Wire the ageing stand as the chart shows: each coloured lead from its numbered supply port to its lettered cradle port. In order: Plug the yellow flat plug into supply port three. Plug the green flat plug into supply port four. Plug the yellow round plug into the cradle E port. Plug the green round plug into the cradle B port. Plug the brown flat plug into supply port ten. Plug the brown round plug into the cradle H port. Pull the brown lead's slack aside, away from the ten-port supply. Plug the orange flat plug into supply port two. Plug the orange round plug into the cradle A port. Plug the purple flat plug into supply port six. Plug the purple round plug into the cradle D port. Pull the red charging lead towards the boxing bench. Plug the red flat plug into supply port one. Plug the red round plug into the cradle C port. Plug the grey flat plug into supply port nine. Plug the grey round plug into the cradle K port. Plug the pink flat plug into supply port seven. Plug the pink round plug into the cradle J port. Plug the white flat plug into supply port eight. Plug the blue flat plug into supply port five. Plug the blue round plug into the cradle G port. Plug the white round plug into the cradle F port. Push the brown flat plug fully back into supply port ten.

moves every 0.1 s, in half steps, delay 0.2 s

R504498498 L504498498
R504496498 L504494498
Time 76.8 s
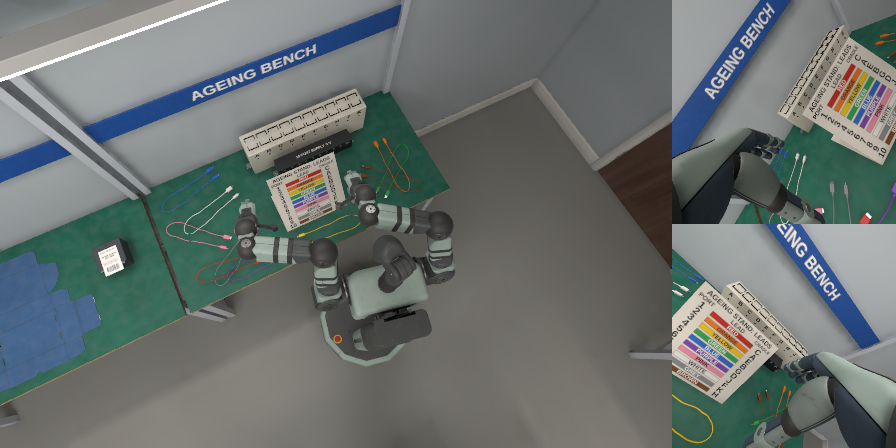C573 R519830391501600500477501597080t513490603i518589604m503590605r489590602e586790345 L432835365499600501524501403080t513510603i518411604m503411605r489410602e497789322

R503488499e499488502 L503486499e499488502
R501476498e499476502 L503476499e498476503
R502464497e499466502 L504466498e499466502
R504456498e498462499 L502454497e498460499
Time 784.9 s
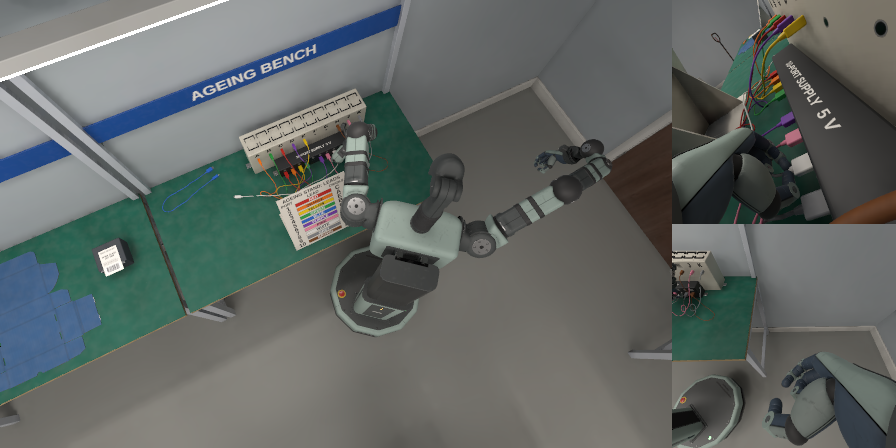C573 R700842419446570454502556583010t515524591i514556592m505536562r492534555e683778370 L508920469494597523571488569000t512470591i516458592m506462552r492464547e526816439

L500498498
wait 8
Lt503492495i501505495m500500502r500500501
Lt503499498i500497498m500501503r500501504
Lt502504500i499490500m499500506r500502507
Lt502506501i498489501m499502507r500500506
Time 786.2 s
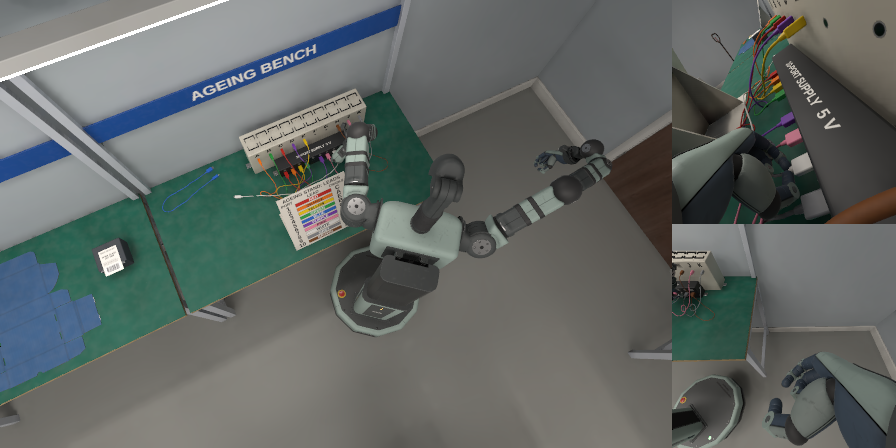C573 R700842419446570454502556583010t515524591i514556592m505536562r492534555e683778370 L508920470494597523571488569000t513469590i516457591m506463554r492465548e527816439

Lt501506501i498491501m500501506r500501505
Lt500503500i499496500m500500502
Lt500500499i500499500m500499502
L498498499i500501500
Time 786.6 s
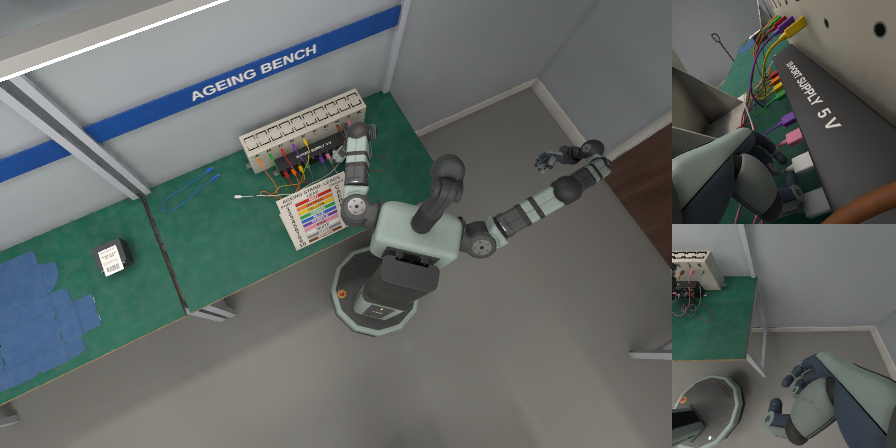C573 R700842419445570454502556583010t515524591i514556592m505536562r492534555e683778370 L508920469494597523571488569008t514475591i515446591m505464561r492466555e527816439

L499478494
L498452490500502502500
L494426493500504502500
L493408496501504504500
L487398497501506506500
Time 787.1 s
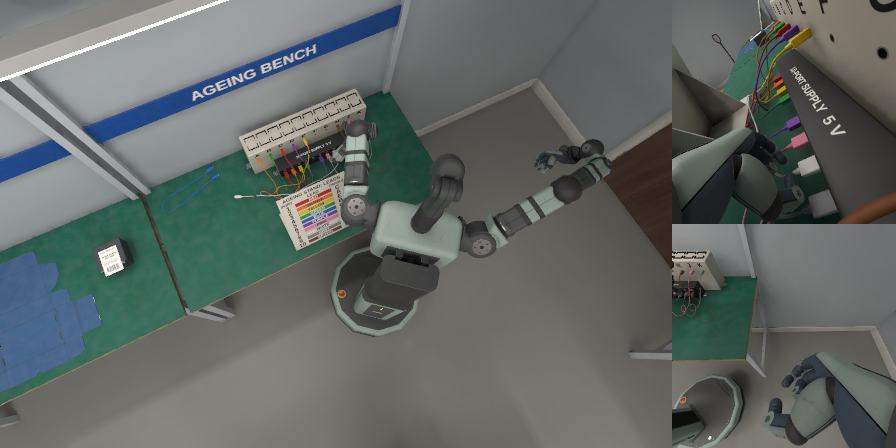C573 R700842419445570454502556583010t515524591i514556592m505536562r492534555e683778370 L508913468494597523572489568007t514474590i515446592m505464562r492466556e525807439

L479396499504510509500
L469396501507514513500
L462400503508516517500
L458412504509518520500
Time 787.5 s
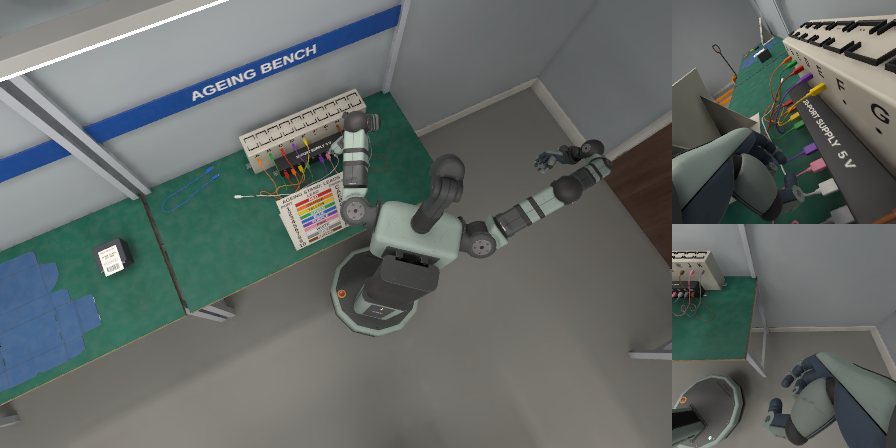C573 R700842419445570454502556583010t515524591i514556592m505536562r492534555e683778370 L505891468490596526577491563007t514474590i515446592m505464562r492466556e522788434

L456428506511520520500
L458448506510518516500
L466466504507512513500
L478484501504506507500
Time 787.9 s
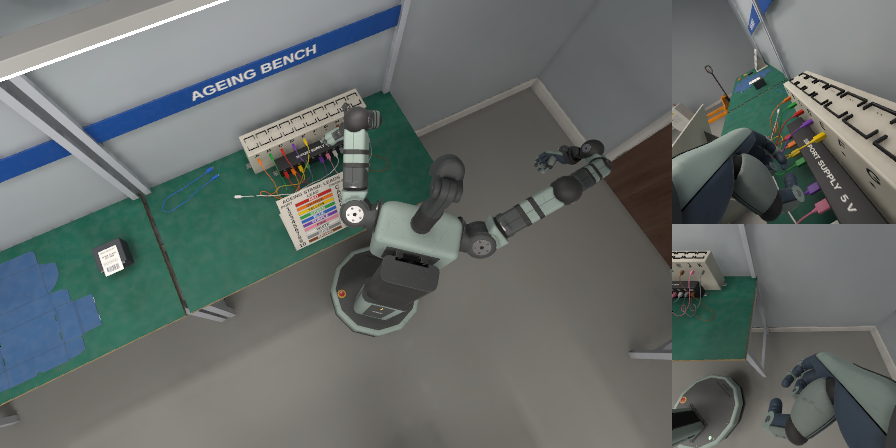C573 R700842419445570454502556583010t515524591i514556592m505536562r492534555e683778370 L497874470482592534585497553007t514474590i515446592m505464562r492466556e522778429

L492496500
hold
hold
hold
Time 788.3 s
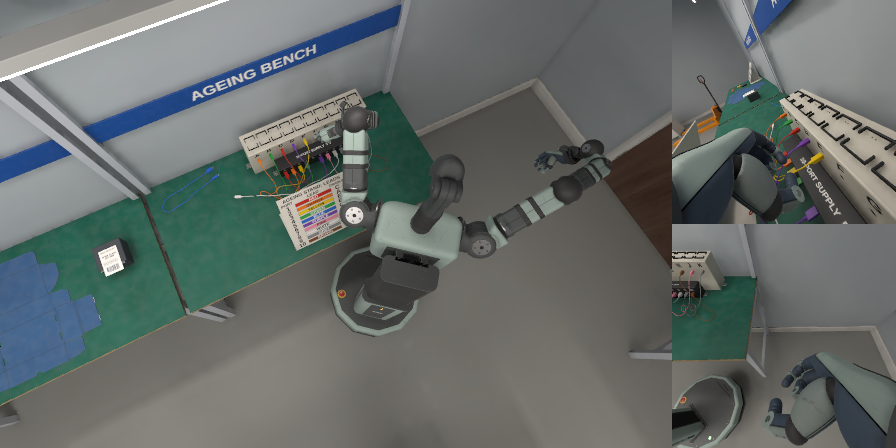C573 R700842419446570454502556583010t515524591i514556592m505536562r492534555e683778370 L493869471479590538588501548007t514474590i515446592m505464562r492466556e521775427

hold
L497500497
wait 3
B497505501
B493514502
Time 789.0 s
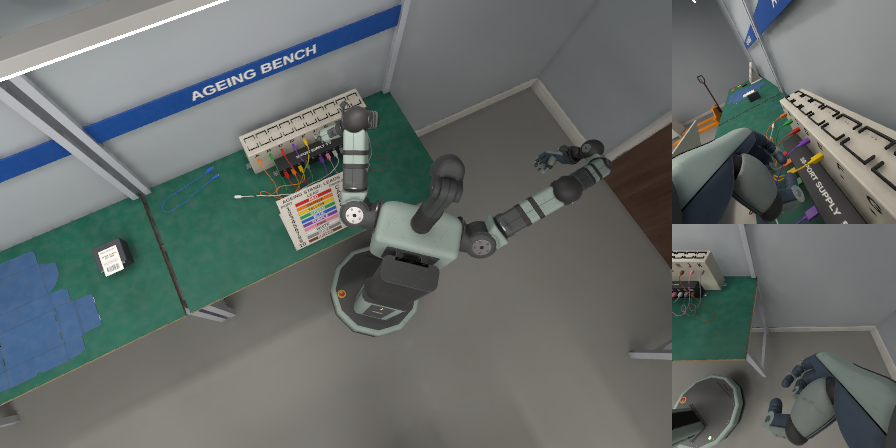C573 R700842419445570454502556583010t515524591i514556592m505536562r492534555e683778370 L493869470479590538588501548007t514474590i515446592m505464562r492466556e521775427

B487524503
B482533505
L486502495 B477541506
B474548507
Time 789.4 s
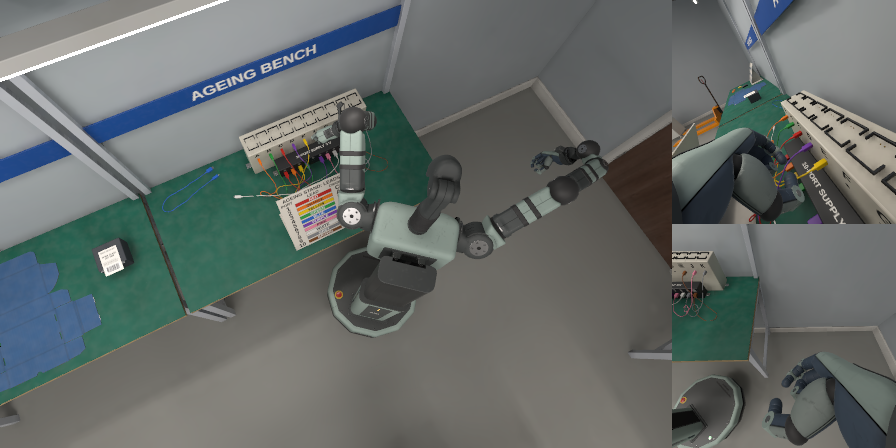C573 R695842418445570454501556583010t515524591i514556592m505536562r492534555e676778369 L487869469478590538588501548007t514474590i515446592m505464562r492466556e514775426

B472553507
B470555508
B469555508
B470555508
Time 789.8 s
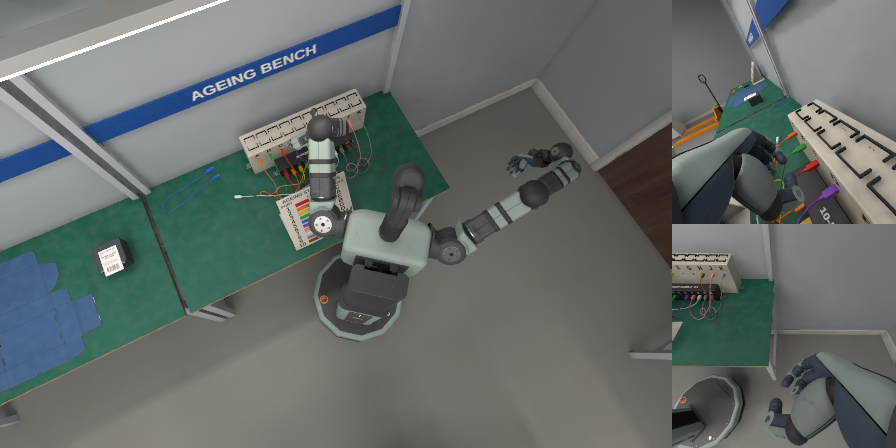C573 R665841413447570453500556583010t515524591i514556592m505536562r492534555e646778364 L456869459478590537586501550007t514474590i515446592m505464562r492466556e482775416

B472552507
B474547507
B478540506
B483533505
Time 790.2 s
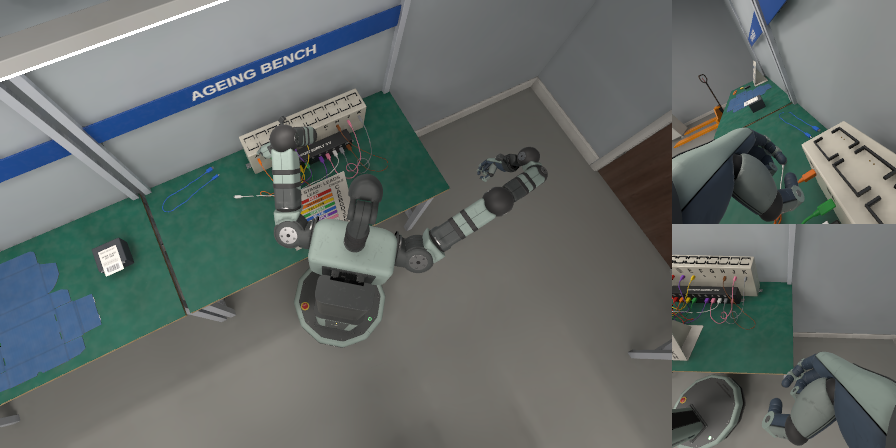C573 R640841409448570452498556583010t515524591i514556592m505536562r492534555e626778360 L430869450477590537585501552007t514474590i515446592m505464562r492466556e461775409

B487523503
B492513502
hold
hold
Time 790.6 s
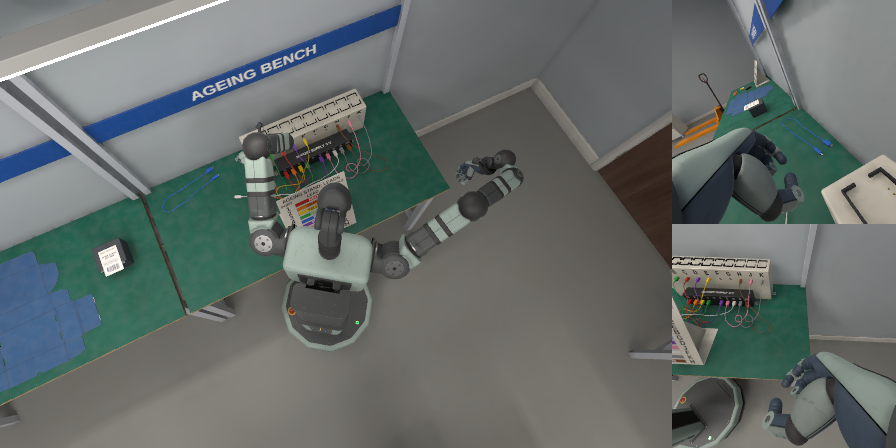C573 R621841406449571451497556583010t515524591i514556592m505536562r492534555e609778356 L411870444477590537585500553007t514474590i515446592m505464562r492466556e444776403

hold
hold
hold
hold
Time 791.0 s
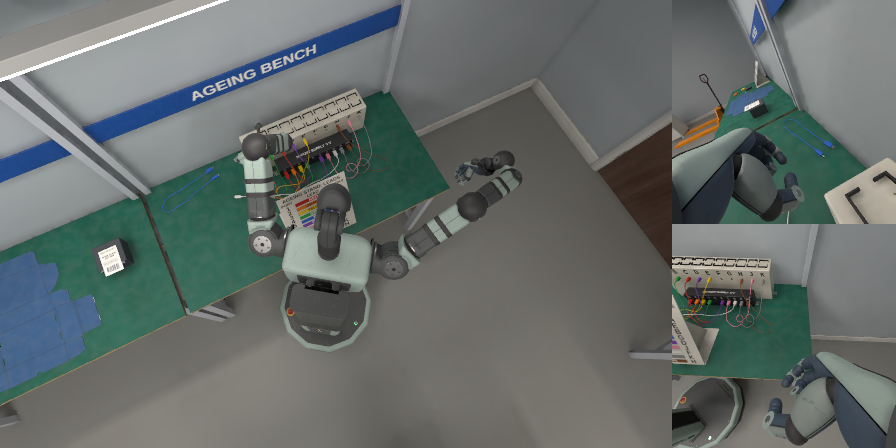C573 R622842405449570451496556583010t515524591i514556592m505536562r492534555e608778356 L412869443476590536585501553007t514474590i515446592m505464562r492466556e443776402

hold
hold
hold
L475514498500514500500t500502500i500498500
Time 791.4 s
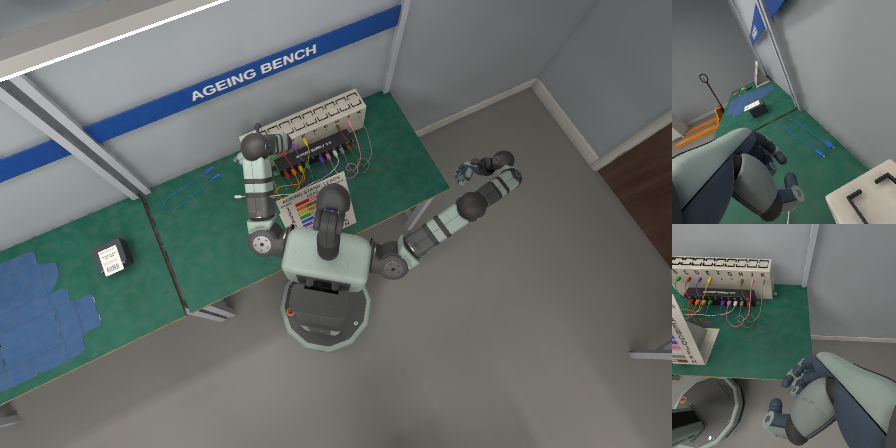C573 R621841405449570451497556583010t515524591i514556592m505536562r492534555e608778356 L411869443476590537584501554007t514474590i515446592m505464562r492466556e442775402

L447532499500528502500
L421548499503540504500
L405560500505550503500
L401568500504554501500
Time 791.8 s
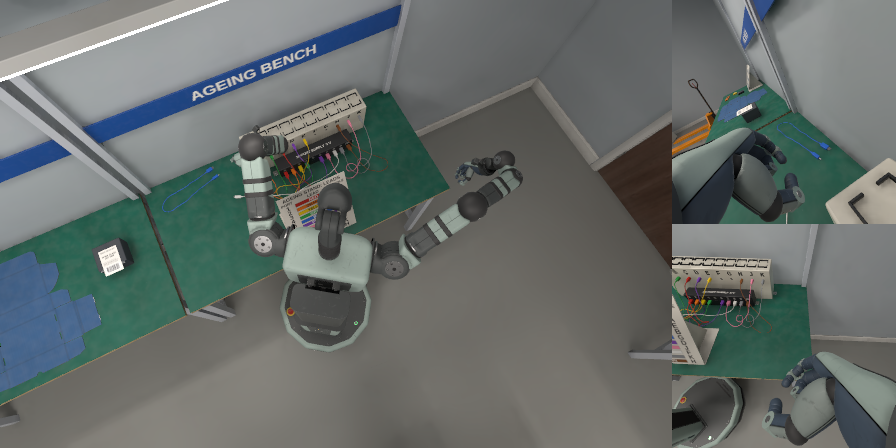C573 R622842405449570451496556583010t515524591i514556592m505536562r492534555e608778356 L406873443479590539590502544008t514475590i515445592m505463562r492466556e438776402

L401570502504556501500
L399572505504556501500
L399574503506554501500e413560480
L399574503507550503500
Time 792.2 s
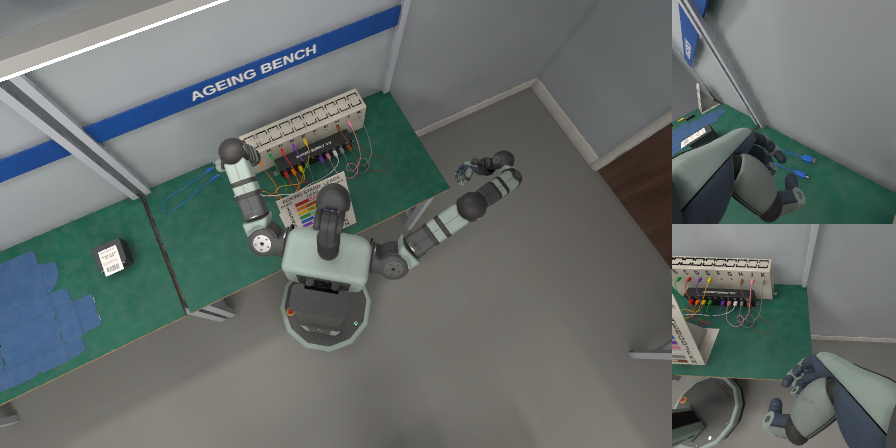C573 R621842405449570451497556583010t515524591i514556592m505536562r492534555e608778356 L385888444494589546600503506009t514476590i515444592m505463562r492466556e421784401

L403574504507548503500
L414574506506542501500
L426572506504532499500
L450560504502522500500
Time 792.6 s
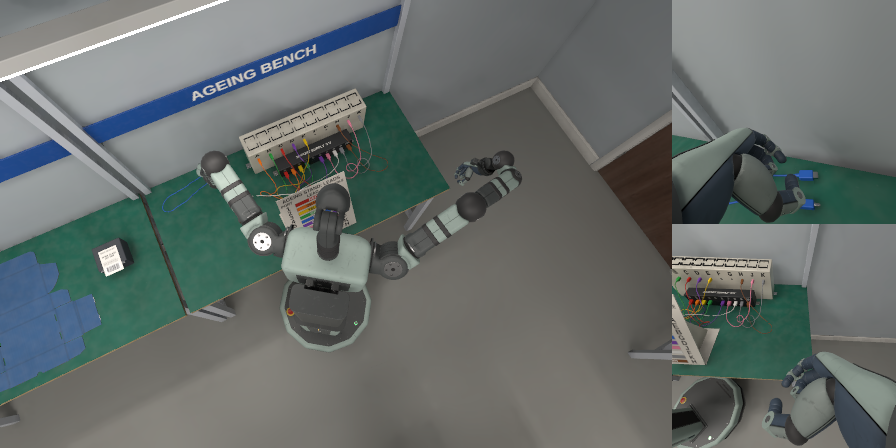C573 R621841405449570451497556583010t515524591i514556592m505536562r492534555e608778356 L364905445511587548595506468009t514476590i515444592m505463562r492466556e404800398

L472544503502514500500
L488522502
hold
hold
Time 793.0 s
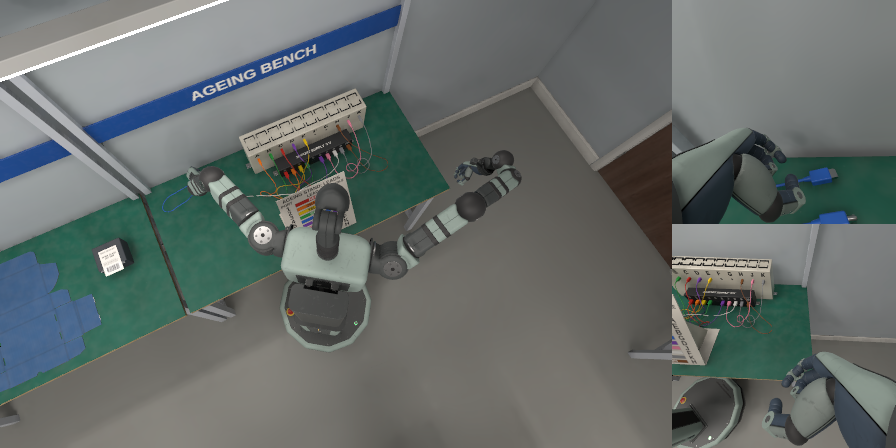C573 R621841405449570451497556583010t515524591i514556592m505536562r492534555e608778356 L352918446519587546587507452009t514476590i515444592m505463562r492466556e398821394

hold
L500500498
hold
hold
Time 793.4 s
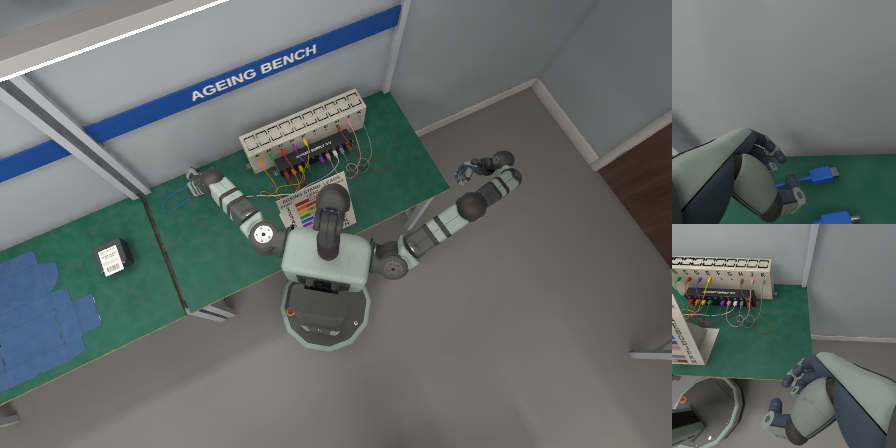C573 R621842405449570451497556583010t515524591i514556592m505536562r492534555e608778356 L352919447519586546587507451009t514476590i515444592m505463562r492466556e397822393

hold
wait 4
L502496500
hold
hold
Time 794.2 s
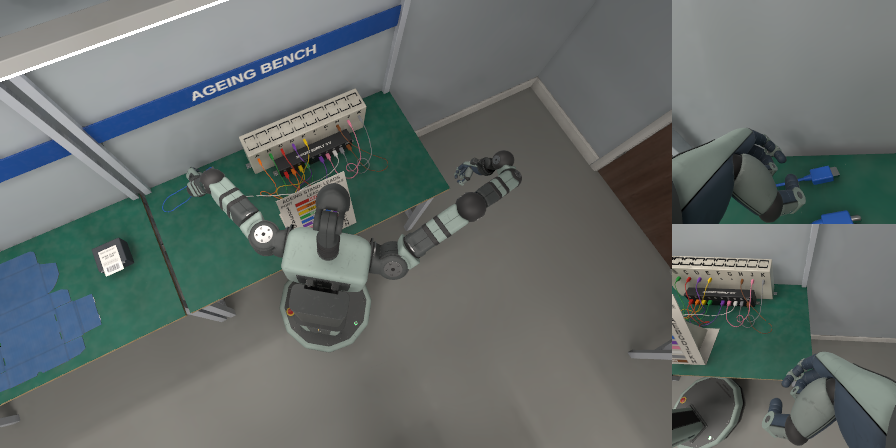C573 R621841405449570451497556583010t515524591i514556592m505536562r492534555e608778356 L352919447519586546587507451009t514476590i515444592m505463562r492466556e397822393

hold
L501510508504510499500t500497500i500503500
L501524516506520499500t500498500i500503499
L501536518506522499500t500500501i500501500
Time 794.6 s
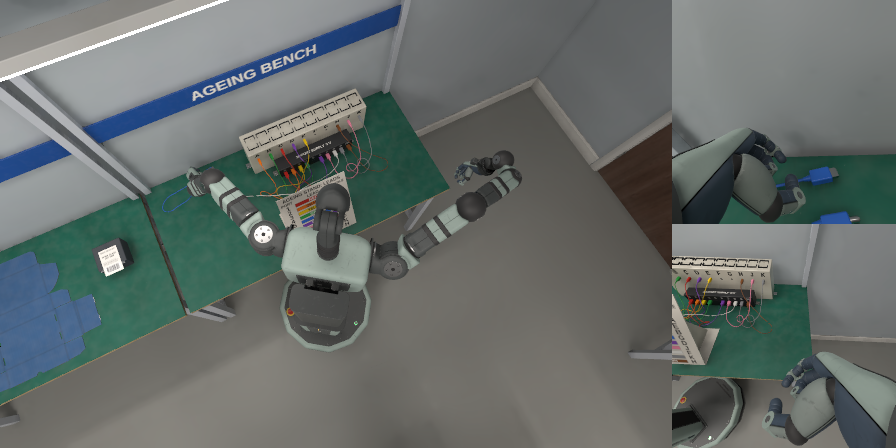C573 R621842405449570451497556583010t515524591i514556592m505536562r492534555e608778356 L352919448521586547586507449009t514476590i515445592m505463562r492466556e397824393

L501540516506520499500t500501500i500501500
L501536508502514500500t501497498i501504498m500500499r500500498
L502526502502506500500t500498500i500501500m500500501r500499500
L502512500t500497499i500503499m500500499r500500499
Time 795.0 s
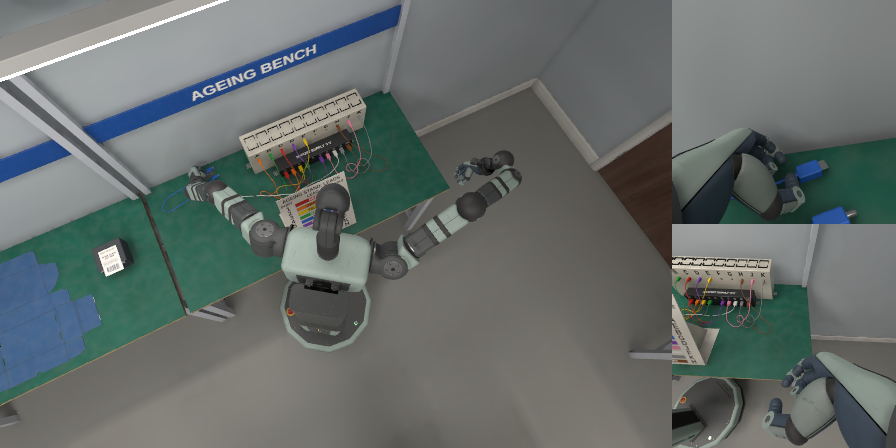C573 R621841405449570451497556583010t515524591i514556592m505536562r492534555e608778356 L352927451528585546578509437007t514475590i515447592m505463562r492466556e397837389

Lt499501501i499499501m500500501r500500501
Lt499501501i500501500
Lt500498500i501504499m500500498r500500498
Lt500494498i501507497
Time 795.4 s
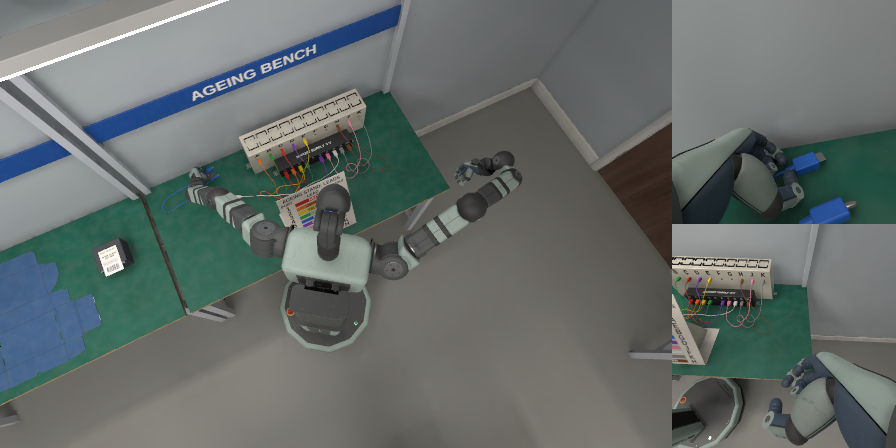C573 R621842405449570451496556583010t515524591i514556592m505536562r492534555e608778356 L353929452528584546577509436003t515472589i515448591m505464562r492466555e398844386

Lt500492497i501508496m500500497
Lt500492497i501507497m500500497r500500498
Lr500500498
Lt500494498m500500497r500500498
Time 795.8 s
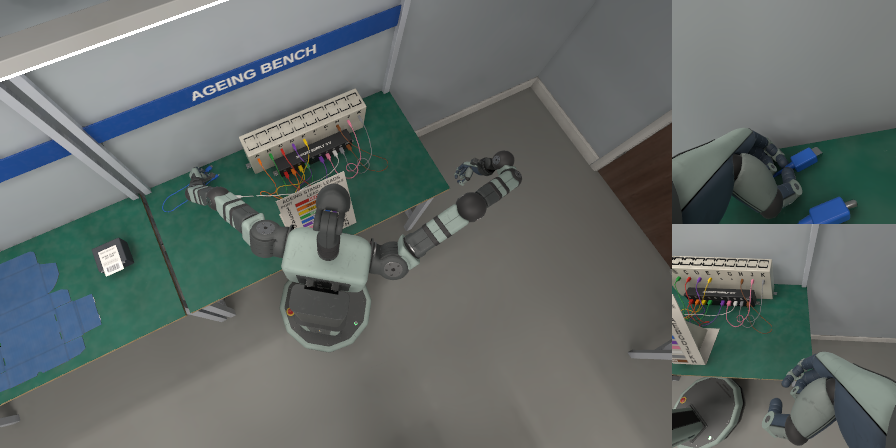C573 R621842405449570451497556583010t515524591i514556592m505536562r492534555e608779356 L353929452528584546577509436000t516469588i516454589m505464559r492466553e398844386

Lt500493498i501506498r500500498
Li501507497m500500497r500500498
Lt500492497r500500498
Lm500500498r500499498
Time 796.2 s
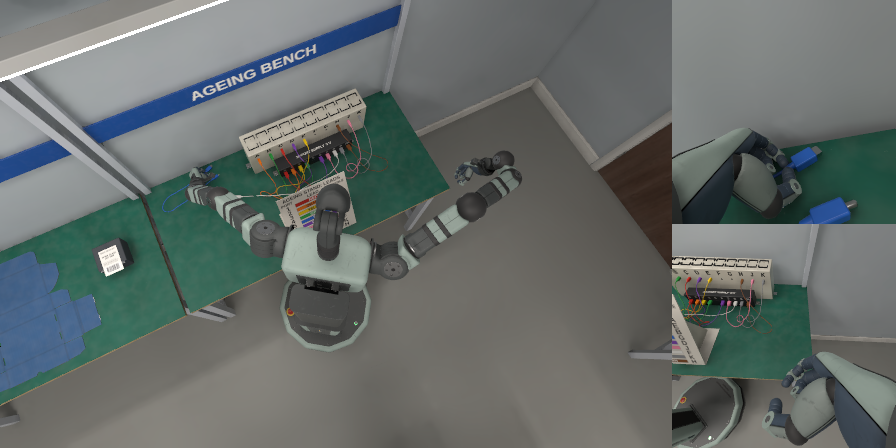C573 R621842405449570451497556583010t515524591i514556592m505536562r492534555e608779356 L353929452528584546577509436000t516468589i516454590m505464556r492466550e398844386

hold
L500500498
Li501508496m500499499r500499499
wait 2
Lt500492496r500499499
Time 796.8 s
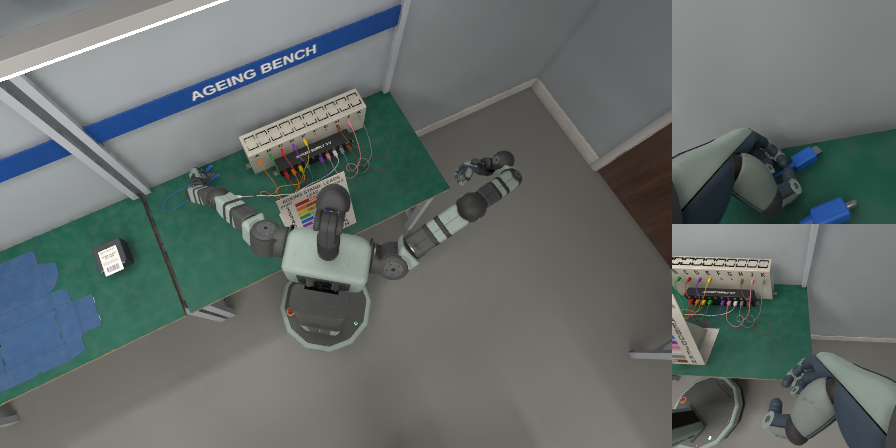C573 R621842405449570451497556583010t515524591i514556592m505536562r492534555e608779356 L353929452528584546577509436000t516468589i516454590m505463554r492465548e398844386

Lt500494497i501506497m500500501r500500501
Lt499499499i500500499m500501505r500501504
Lt499503501i499495501m500499506r500502508
Lt499504501i499494501m500500508
Lt499505502i499494502m500500505
Lt499505502i500498501
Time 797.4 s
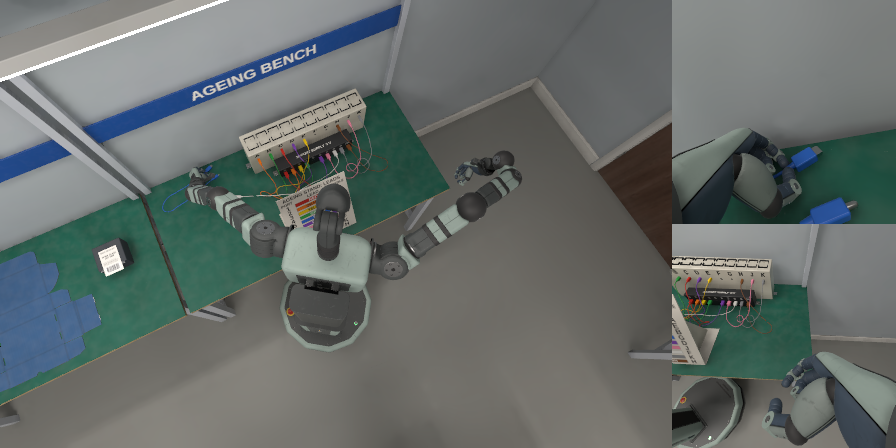C573 R621842405449570451497556583010t515524591i514556592m505536562r492534555e608779356 L353929452528584546577509436000t516469589i515452591m505463558r492466553e398844386

L504500499t498506502
L506500501t498502502i500501500
L506502501t499497502i500505500
Lt500497501
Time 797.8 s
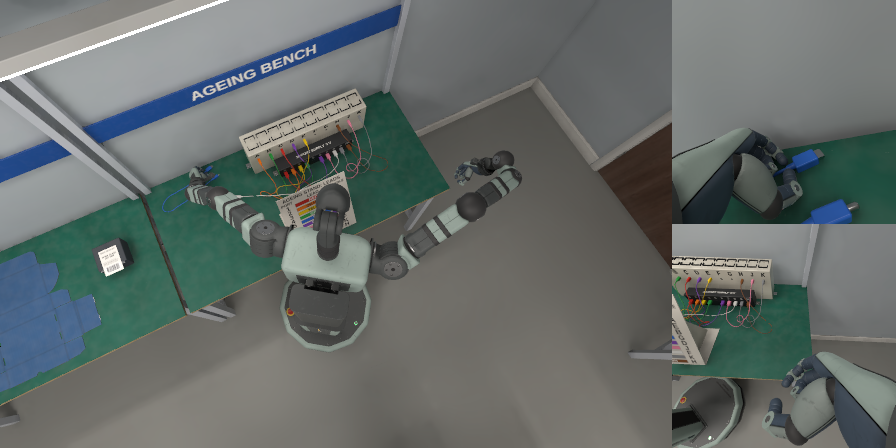C573 R621841405449570451497556583010t515524591i514556592m505536562r492534555e608778356 L352929452528584546577509436002t515471589i515448592m505463562r492466555e398844386

Lt500497501i501505500
Lt500497500i501506499
Lt500501500i500502499
Lt500497499i501505497m500500499r500500499
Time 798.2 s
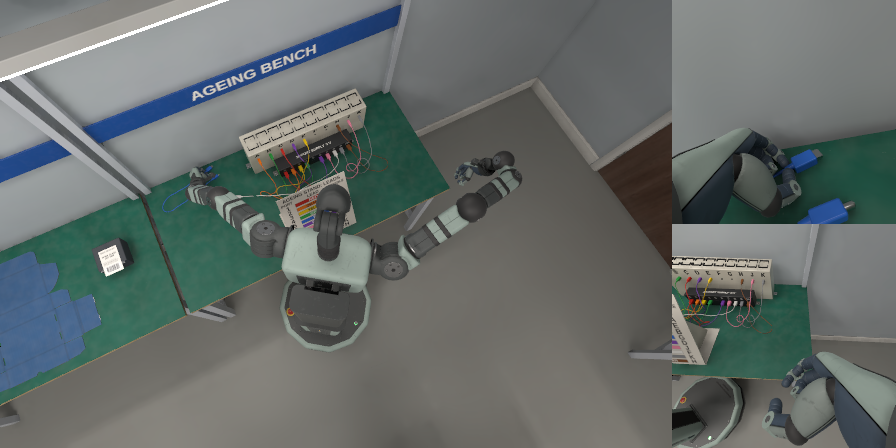C573 R621842405449570451496556583010t515524591i514556592m505536562r492534555e608779356 L353929452528584546577509436000t515468590i515453592m505463562r492466555e398844386

Lt501493496i502509494m500500497r500500497
Lt501491496i502510494
Lm500500497
Lm500500497r500500498
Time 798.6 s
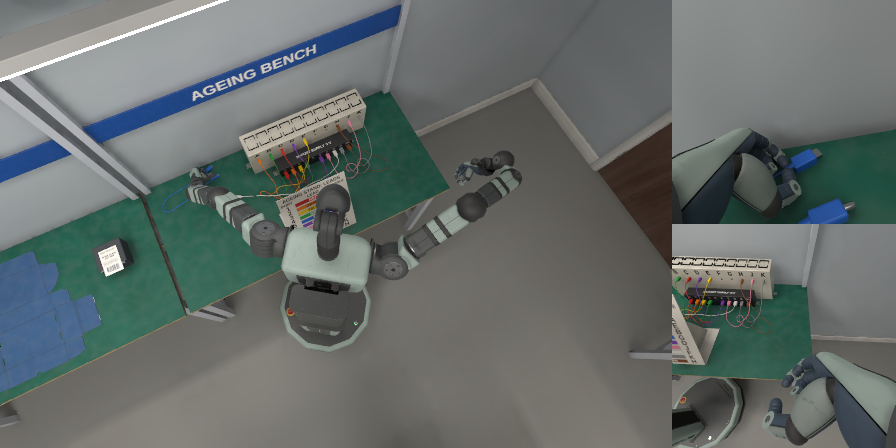C573 R621842405449570451497556583010t515524591i514556592m505536562r492534555e608779356 L353929452528584546577509436000t515469589i516455592m505463561r492466554e398844386

Lr500500498
Lm500500497r500500498
L502500500
L507488493m500500498r500500498
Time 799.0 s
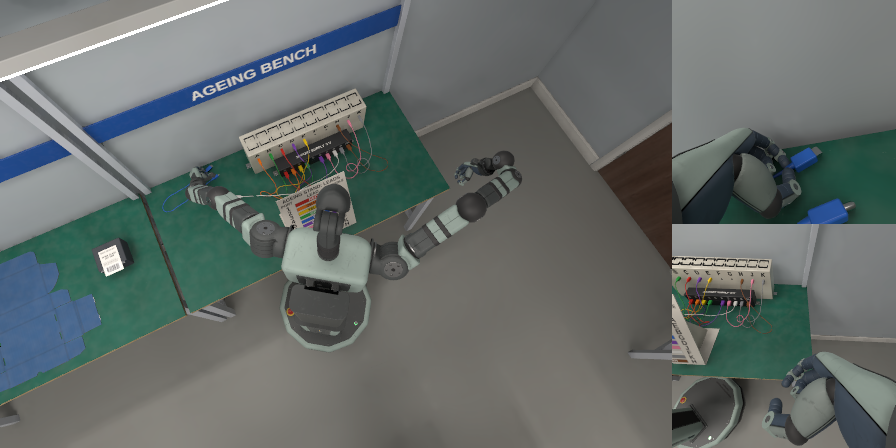C573 R621842405449570451497556583010t515524591i514556592m505536562r492534555e608779356 L353929452528584546577509436000t515468589i516455592m506463556r492466551e398844386

L511470484500496500500m500500498
L520450472498492500500t501493497i501507495r500499498
L528438463498488500500t500495498i500506497m500499498
L534432460498480500500t501494497i501507496r500499499
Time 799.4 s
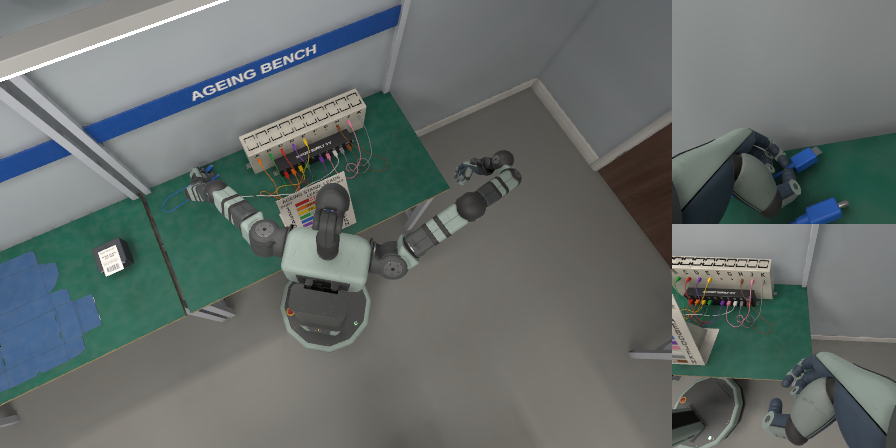C573 R621841405449570451497556583010t515524591i514556592m505536562r492534555e608778356 L355923449527584546579508439000t515468590i516455592m506463554r492466549e397831391

L542430459496472501500t501493497i501508496r500499499
L550428457496464501500t501492496i502509495e520384511
L557430456494454499500t501491495i502510494e529390505
L564432459493448497500t501490495e544402509
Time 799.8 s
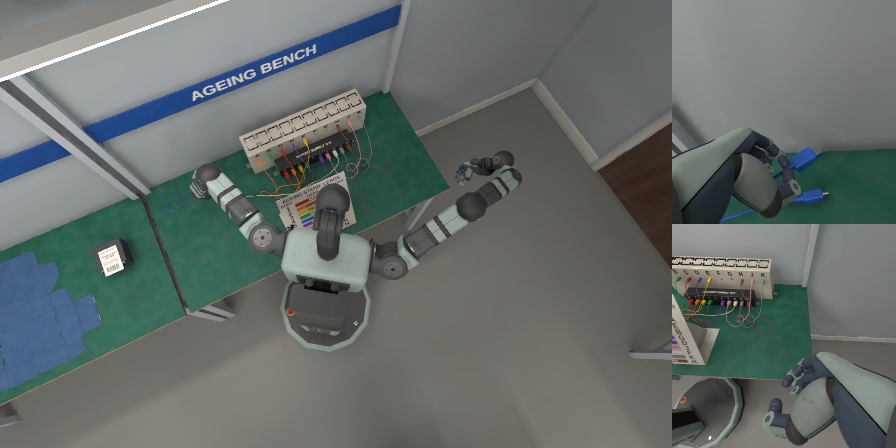C573 R621841405449570451497556583010t515524591i514556592m505536562r492534555e608778356 L364909440517585549590507457000t515468590i516455592m506462553r492464547e399806394

L567436462493446497500e569424525
L565440467494446499500e578444531
L568444470494444499500e578460529
L574444471493440497500
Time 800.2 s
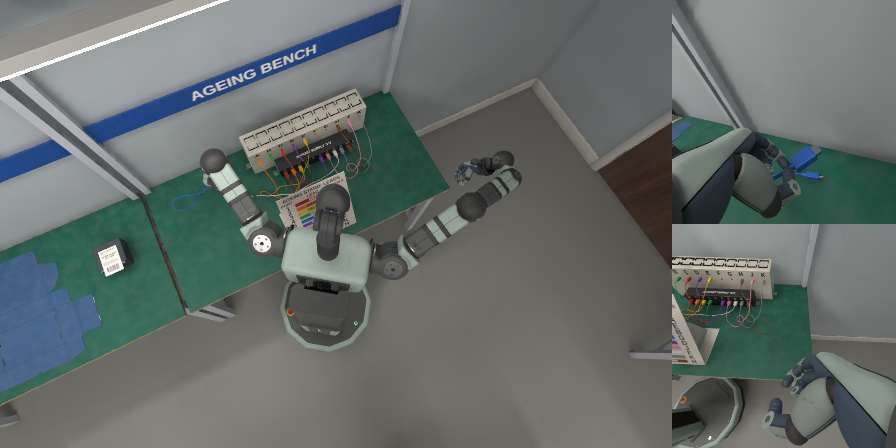C573 R621842405449570451497556583010t515524591i514556592m505536562r492534555e608779356 L377897433502587549599503490000t515468590i516455592m506462552r492464547e407790396

L583446474495438497500
L591448477496440499500
L594456482498450498500
L591466489498462498500
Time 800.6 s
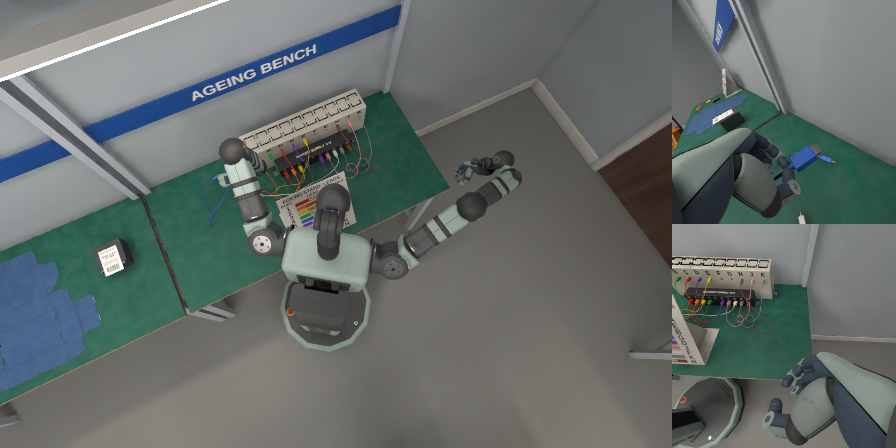C573 R621842405449570451497556583010t515524591i514556592m505536562r492534555e608779356 L394885427484589543594501533000t515468590i516455592m506462552r492464547e424781401

L578478493498476498500
L559490498500486498500
L533496501
L512500500500498500500t501493497i502507496
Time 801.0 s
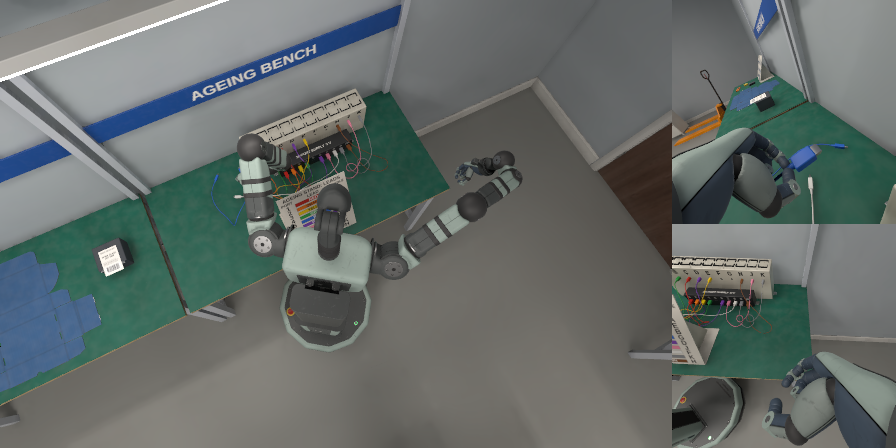C573 R622842405449570451496556583010t515524591i514556592m505536562r492534555e608779356 L414878425475590537583500556000t515468590i516455592m506462552r492464547e441777402

Lt501496498i501505497
hold
Lm500500501
hold
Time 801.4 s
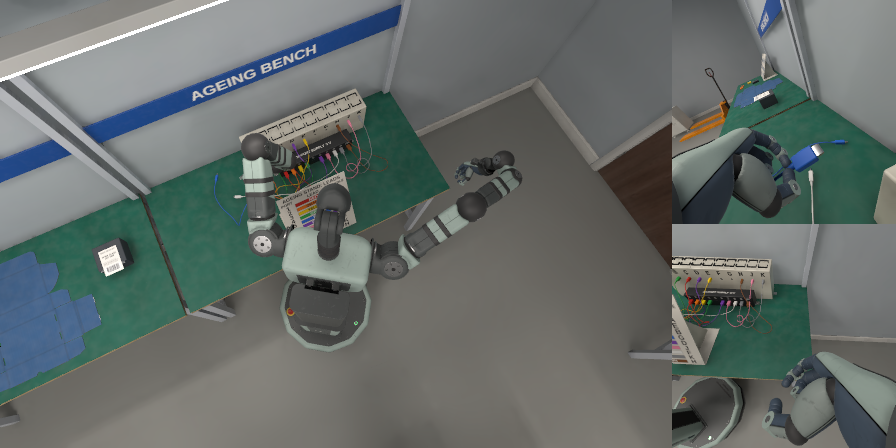C573 R622842405449570451497556583010t515524591i514556592m505536562r492534555e608778356 L416878426475590537583500556000t515469590i517456592m506462553r492464547e442777403

hold
L496500499
hold
hold
hold
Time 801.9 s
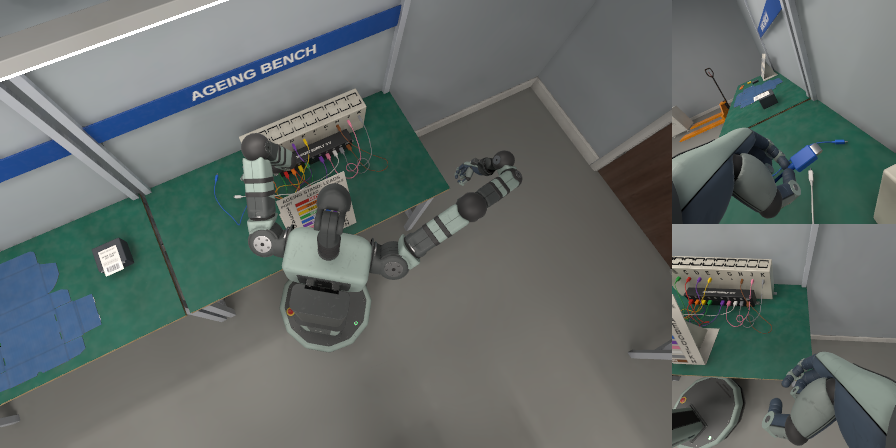C573 R622842405449570451496556583010t515524591i514556592m505536562r492534555e608779356 L416878426475590537583500556000t515469590i516456592m506462553r492464547e442777403

B502497500
B506489500
L500500498 B512478500
B517467500
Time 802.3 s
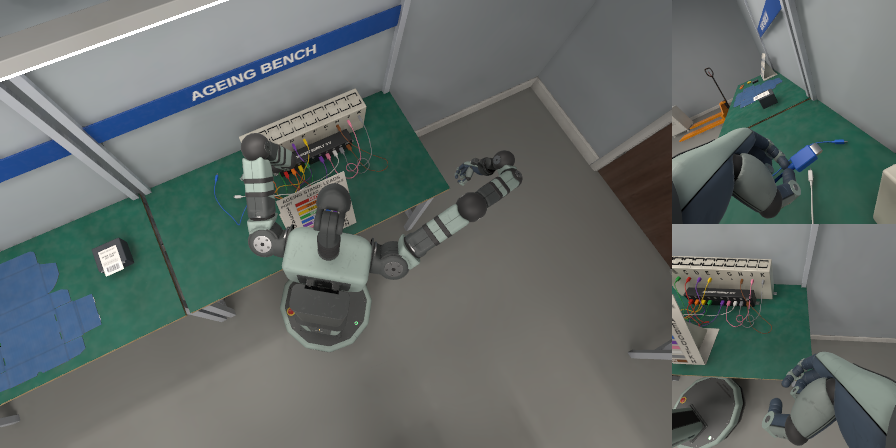C573 R622841406449571451497556583010t515524591i514556592m505536562r492534555e610779356 L417878426475590537583500556000t515469590i516456592m506462553r492464547e444777404

B522458499
L510496500 B526451499
B528447499
B529446499
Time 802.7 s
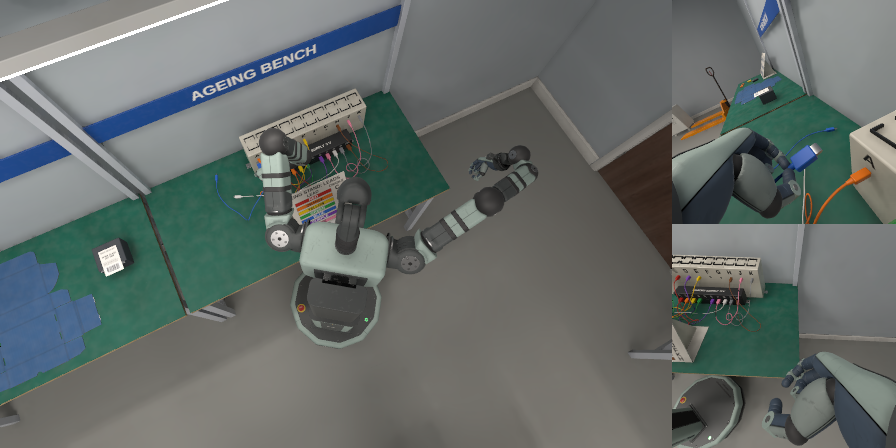C573 R639842411449570451497556583010t515524591i514556592m505536562r492534555e623779361 L433878432475590537583500556000t515469590i516456592m506462553r492464547e457777408

B529447499
B527449499
B524454500
B520461500
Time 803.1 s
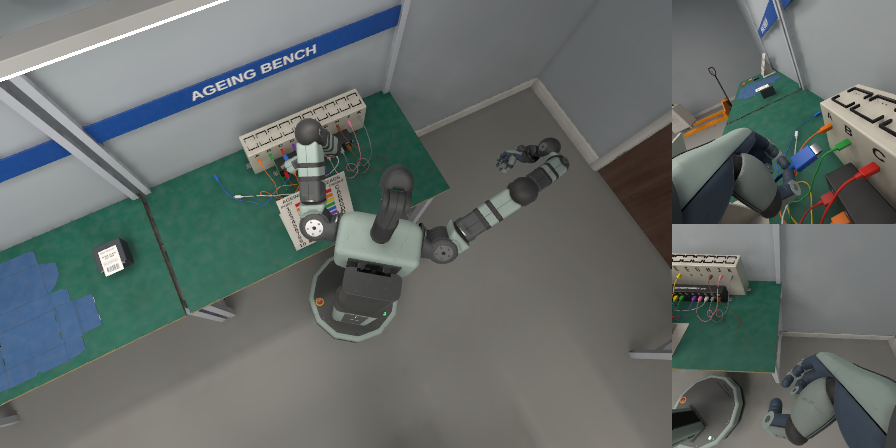C573 R666842419448570451497556583010t515524591i514556592m505536562r492534555e649779369 L460878441475590537583500556000t515469590i516456592m506462553r492464547e483777417

B516471499
B510481499
B504492500
hold
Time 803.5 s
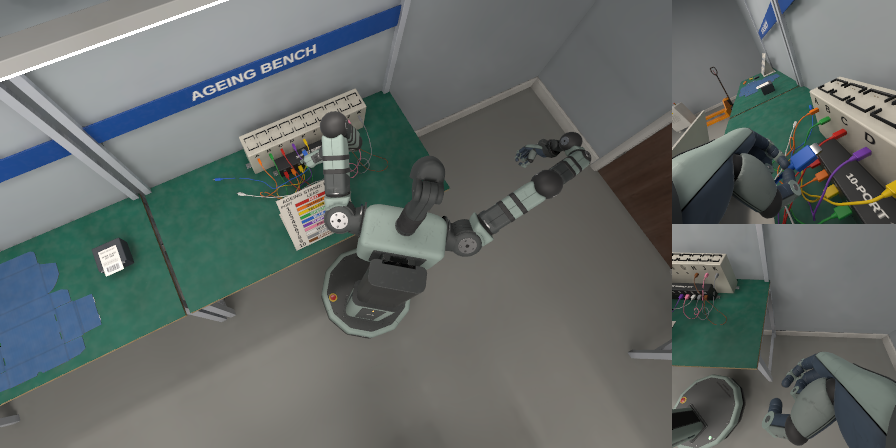C573 R684842425448570451497556583010t515524591i514556592m505536562r492534555e667778375 L478878446475590537583500556000t515469590i516456592m506462553r492464547e501777423

hold
hold
hold
hold
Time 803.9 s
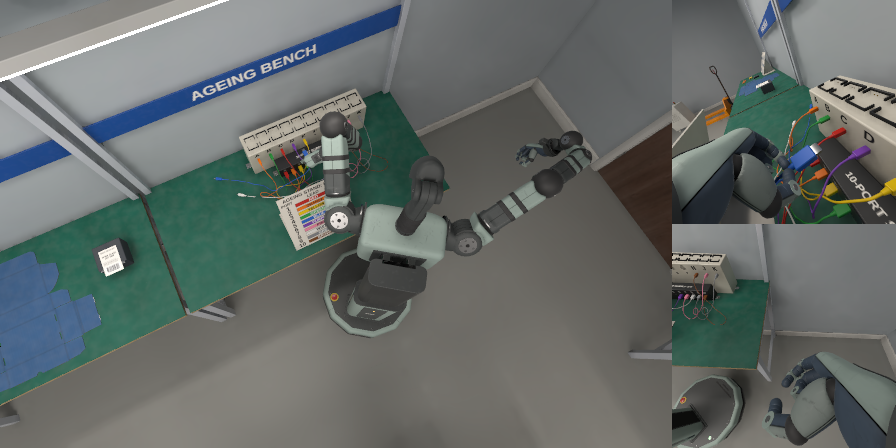C573 R683841425449571451497556583010t515524591i514556592m505536562r492534555e669778375 L477878446476590537583500556000t515469590i516456592m506462553r492464547e504777423

hold
hold
hold
hold
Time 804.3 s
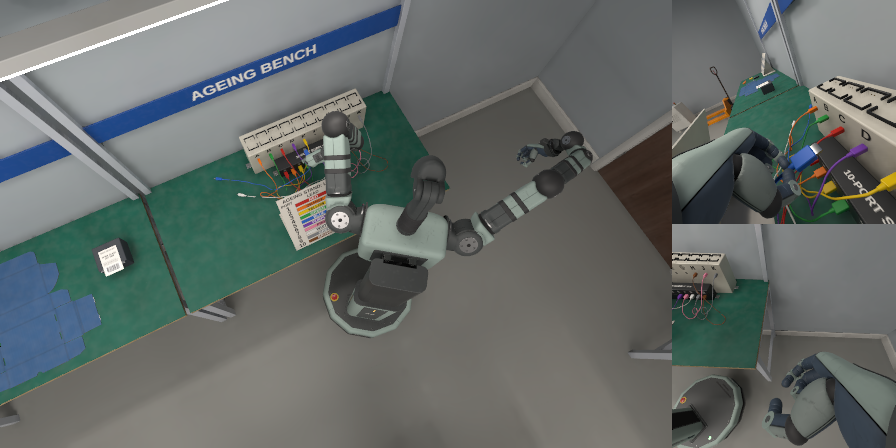C573 R684842425448570451497556583010t515524591i514556592m505536562r492534555e670779375 L478878447475590537583500556000t515469590i516456592m506462553r492464547e504777423

hold
hold
hold
L521514502500502498500
